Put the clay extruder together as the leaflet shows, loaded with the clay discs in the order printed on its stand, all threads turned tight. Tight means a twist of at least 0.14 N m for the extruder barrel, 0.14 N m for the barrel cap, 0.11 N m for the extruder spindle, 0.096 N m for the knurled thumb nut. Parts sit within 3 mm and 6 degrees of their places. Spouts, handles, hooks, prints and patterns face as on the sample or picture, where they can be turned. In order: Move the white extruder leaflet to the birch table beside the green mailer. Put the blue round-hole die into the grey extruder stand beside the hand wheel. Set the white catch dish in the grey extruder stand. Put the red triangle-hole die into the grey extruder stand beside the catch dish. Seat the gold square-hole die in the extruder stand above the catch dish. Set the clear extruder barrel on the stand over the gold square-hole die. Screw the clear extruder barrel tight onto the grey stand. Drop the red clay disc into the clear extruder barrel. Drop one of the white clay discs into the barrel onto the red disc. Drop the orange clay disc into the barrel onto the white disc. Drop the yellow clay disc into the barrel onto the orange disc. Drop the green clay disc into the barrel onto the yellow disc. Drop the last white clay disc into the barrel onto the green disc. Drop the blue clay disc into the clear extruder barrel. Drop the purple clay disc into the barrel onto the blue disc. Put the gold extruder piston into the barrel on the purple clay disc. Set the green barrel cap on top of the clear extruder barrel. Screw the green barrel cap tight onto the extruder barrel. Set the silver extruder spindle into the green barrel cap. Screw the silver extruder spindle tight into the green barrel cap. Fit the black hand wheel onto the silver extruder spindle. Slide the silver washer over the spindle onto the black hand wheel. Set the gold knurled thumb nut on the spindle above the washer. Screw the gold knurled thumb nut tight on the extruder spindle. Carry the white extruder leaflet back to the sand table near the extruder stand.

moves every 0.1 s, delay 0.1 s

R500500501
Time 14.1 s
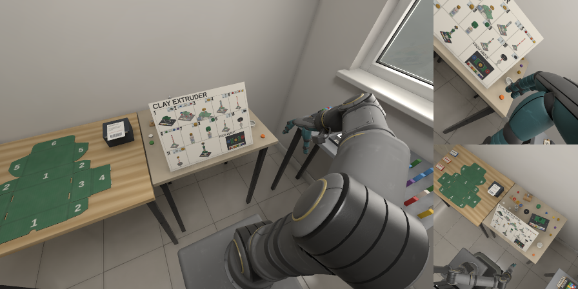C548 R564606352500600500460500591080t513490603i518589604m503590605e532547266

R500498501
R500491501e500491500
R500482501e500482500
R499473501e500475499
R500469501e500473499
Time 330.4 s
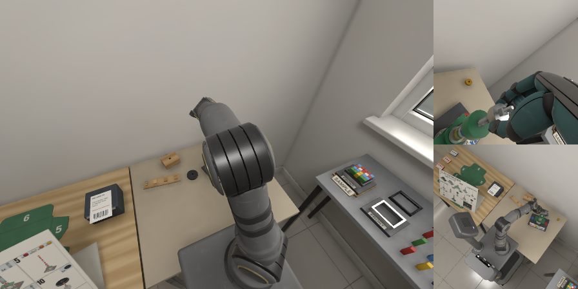C548 R506628383499600504575498566018t512523605i519554606m504552605e504551291

R499500501499566498500
R499500500499557499500
R499500500499544499500t508525491i499482493
R499500500499528499500
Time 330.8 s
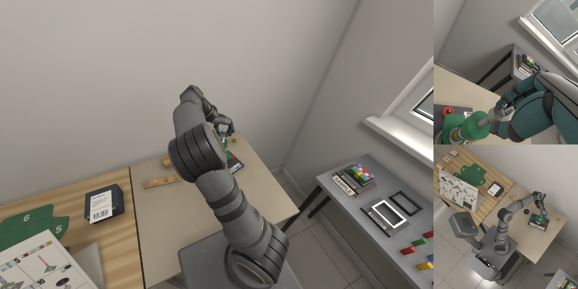C548 R506628383502600503600498496018t509523605i518553606m504553605e490564304

R500500500499516499500
R500500500499509500500t512524491i497482493
R500500500500506500500
R500499500500505500500t513524491i497481493
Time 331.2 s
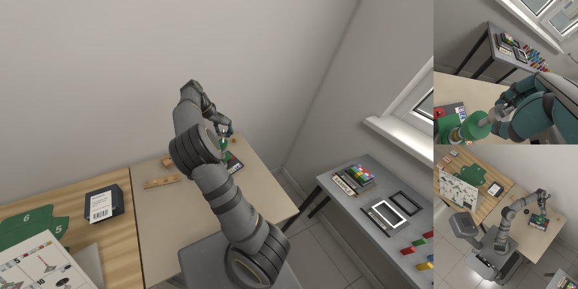C548 R506628383504600502595497470017t508523604i520553606m504553605e488570311

R500499500500505500500
hold
R501500500t513524491i496480492
hold
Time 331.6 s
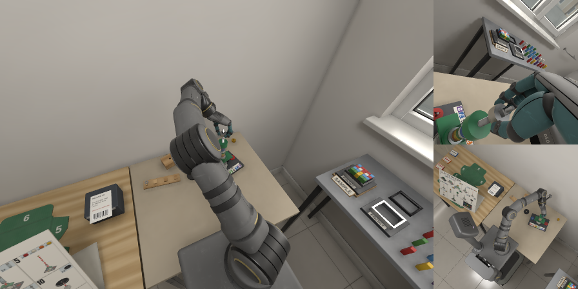C548 R506628383504600502594497465017t509524604i521553606m504553605e488571312

Rt514524491
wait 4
R501500499
hold
hold
Rt511524491
Rt507512497i498491497m500496499
Rt500499500i500501500m500501500
R501500499500500500500
R500498500t500499500i500502500m500502500
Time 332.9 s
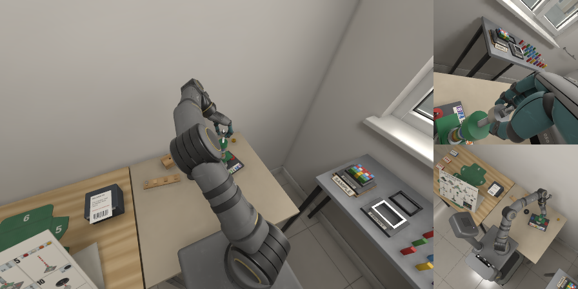C548 R506628383504600502594497465020t510521605i520554606m504554605e488570312

R500490500t501499500i500502500m500502500
R500480500t501498500i500503500m500504500
R495471498500499500500t501493500i499510499m500509500
R487469495500498500500t502489500i498513499m500514500
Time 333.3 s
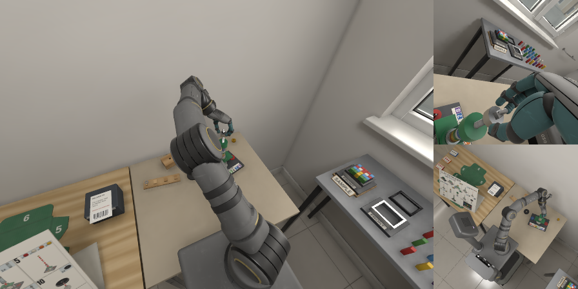C548 R506624383504600502594497465025t511519605i520558606m504557605e489570311

R472481490500496500500t502485500i498515499m500517500
R460498485499493500500t501486500i499514500m500515500
R452518483499491500500i499509500m500508500
R451533482500490500500
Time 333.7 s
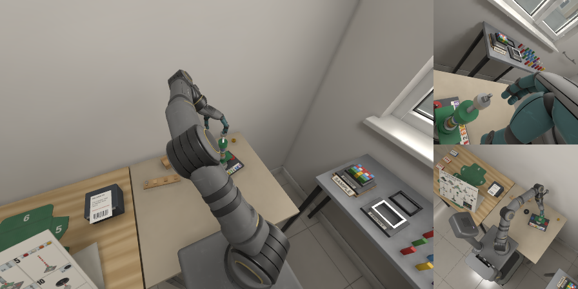C548 R496619379504600502596497471060t512504605i518576606m504576605e488568308

R454544483500490500500m500501500
R458551484500490501500
R464556486500490501500
R469560488500490501500
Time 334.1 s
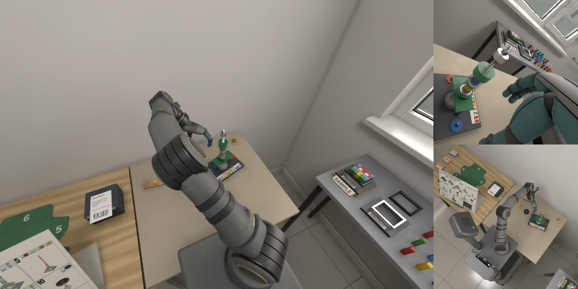C548 R480634374504600502598497482064t512501605i518578606m504578605e481570304

R476563491500490500500
R481565493500490500500
R487565495500492500500
R493563497500494501500
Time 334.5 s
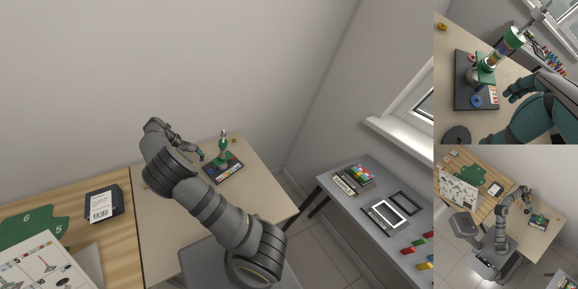C548 R472655370504600503600496494065t512501605i518578606m504578605e475577303

R497552499
R500539499
R501522500
hold
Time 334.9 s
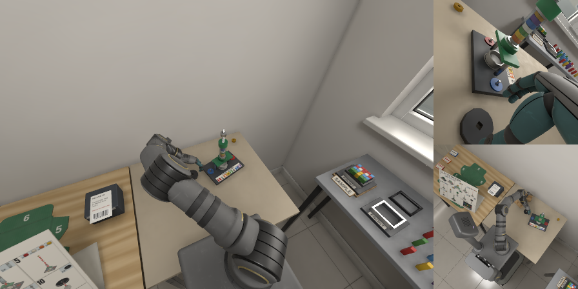C548 R470673370503600503600497498065t512501605i518578606m504578605e471586305

hold
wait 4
R500499501
hold
hold
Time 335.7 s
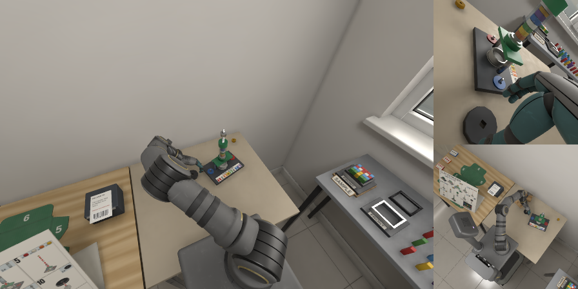C548 R470674370503600503600497498065t512501605i518578606m504578605e471587305

hold
R501501500500502500500
R500503500500504500500
R500506501500508500500
R499509501499511500500
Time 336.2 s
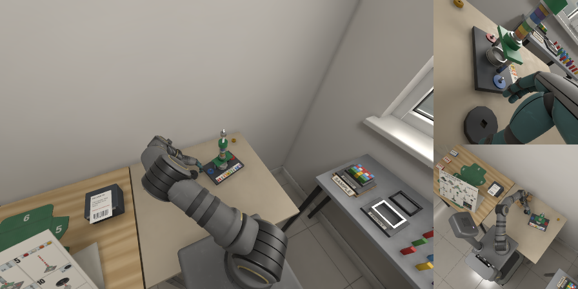C548 R470674370503600503600497495065t512501605i518578606m504578605e471588306

R499511501499511500500
R500512500500510500500
R500514500
R500515500500504500500
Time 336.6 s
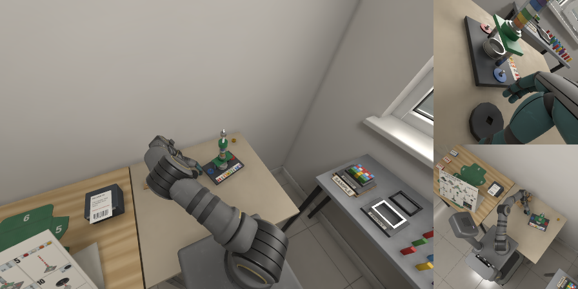C548 R470678370504600502598497483065t512501605i518578606m504578605e471593309

R501515500
R501512501
R501508501
hold
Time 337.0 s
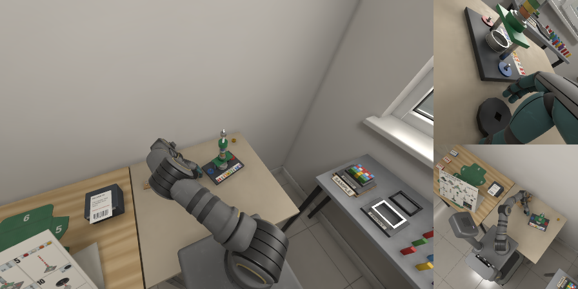C548 R470683370504600502598496480065t512501605i518578606m504578605e471597311

hold
hold
R500500500t501504500i500496500m500495500
R500500500500499500500
Ri500496500m500495500
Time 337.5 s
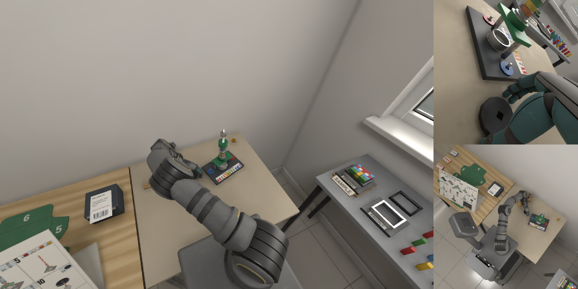C548 R470684370504600502598497481061t512501605i518576606m504575605e471597311

Rt500504500i500496500m500495500
Rt500504500i500496500m500495500
Rt500504500i500496500m500495500
Rt500505500i500496500m500495500
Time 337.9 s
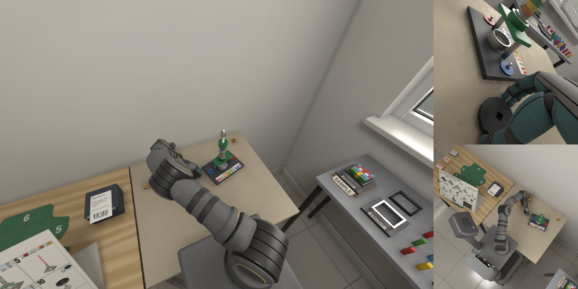C548 R470684370504600502598497481053t513504605i518571606m504570605e471597311

Rt500499500i500495500m499500500
R501501500500499500500m500501500
R501499500t500503500i500499500m500498500
R500491500t500509500i500497499m500497499
R500479501500498500500t500514500i500495499m500495499
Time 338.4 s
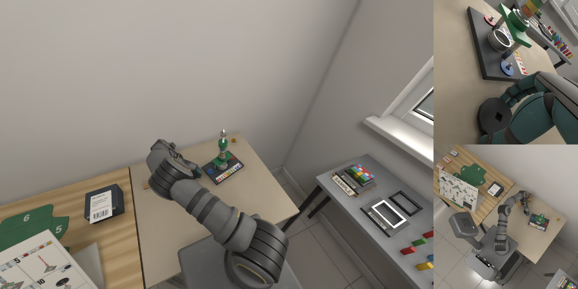C548 R470683370503600502598497482051t513504605i518568606m503568606e471597311

R502462501500495500500i500494499m500496499
R503448501500491500500i500493499m500495499
R505438502500486500500
R507433502500482500500
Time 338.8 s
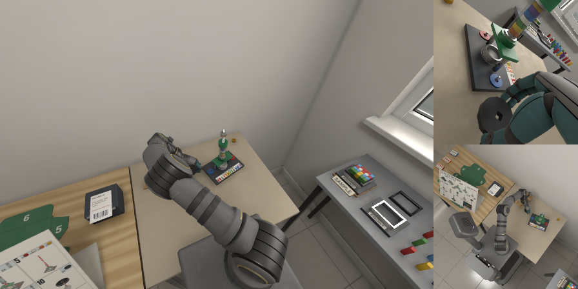C548 R470670370503600502599497489049t513506605i518568605m503568605e471589308

R510432503500479500500
R514432504500479499500
R518433507500479499500
R522434508500479499500
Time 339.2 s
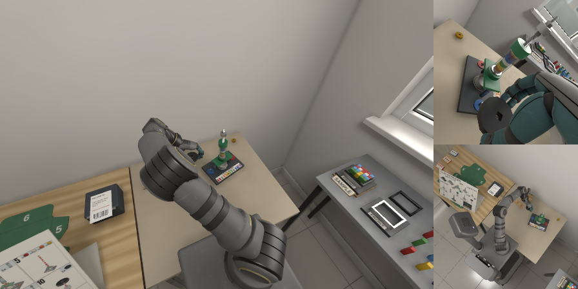C548 R473647372503600503599497513049t513506605i518568605m503567605e476573299

R527437510500479500500
R533440512500479500500
R540446515499478500500
R547454517500478499500
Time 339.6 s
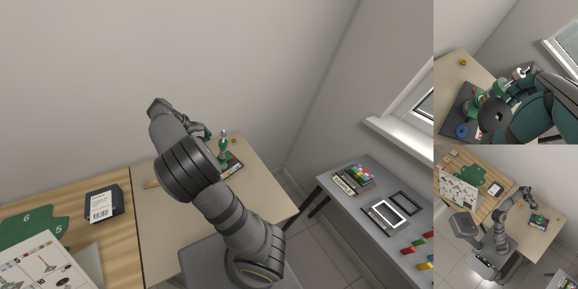C548 R482626375501600504593497537049t513506605i518568605m503567605e488560293

R553466519500480499500
R554479520500483500500
R545493517500488500500
R532503512
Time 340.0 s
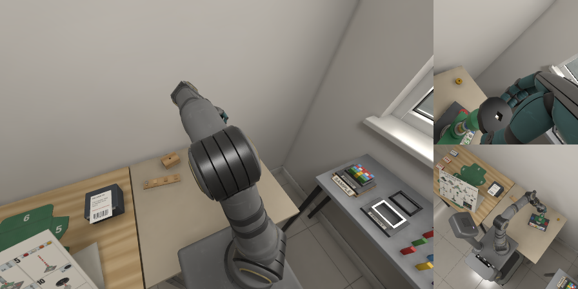C548 R499615381501600504582497557049t513506605i518568605m503567605e502552290

R518505507
R508503503500499500500
hold
hold
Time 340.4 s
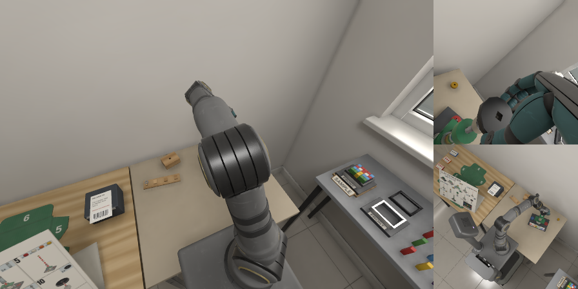C548 R506616383501600504579497561049t513506605i518568605m503567605e505551290

hold
hold
hold
R500501501
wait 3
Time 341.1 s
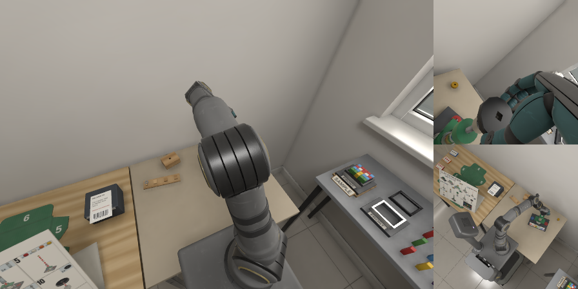C548 R506617384501600504579497561049t513506605i518568605m503567605e505551290

R501501501500499499500
R502502501499498499500
R502503501499498498500
R502504501499498499500
R501504501
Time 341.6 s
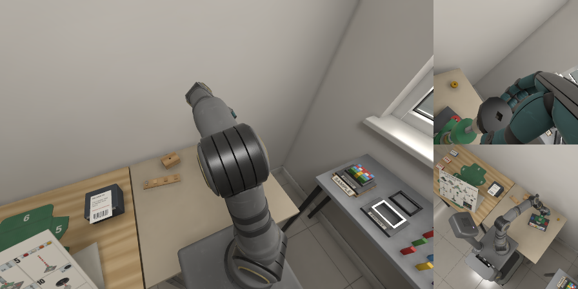C548 R506617384502600503578496562049t513506605i518568605m503567605e505551290

R500504501
R500503501
R500503501
R501503501
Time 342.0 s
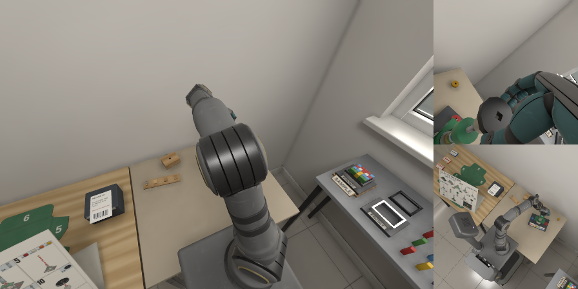C548 R506619384502600503578496563049t513506605i518568605m503567605e504551291

R501504500
R501506500
R500507500
R500508501
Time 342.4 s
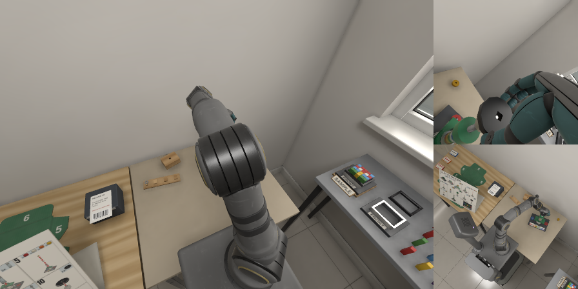C548 R506620384502600503578496563049t513506605i518568605m503567605e504551291

R500508501
R501508501
R501508500
hold
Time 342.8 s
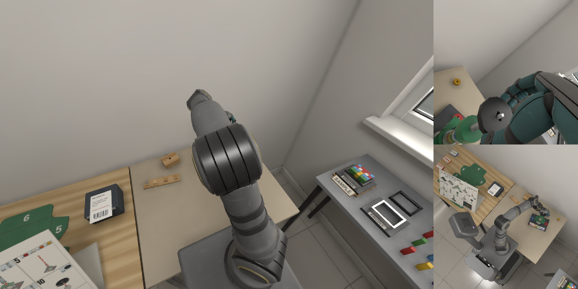C548 R506623384502600503578496563049t513506605i518568605m503567605e503552291

hold
hold
R500501501t501509500i499495500m501497500
R500501501500499500500t500503500i500498500m500499500
Rt500499500i500501500m500501500
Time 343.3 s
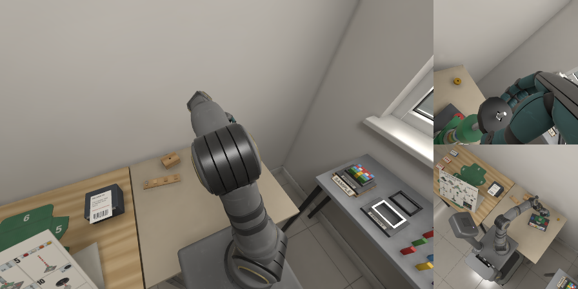C548 R506624384502600503578496563049t513506605i518568605m503568605e502552292

R500499500t500499500i500501500m500501500
R500491500t500498500i500502500m500502500
R498481500500499500500t500498500i500502500m500502500
R490472498500497500500t500495500i500506500m500506500
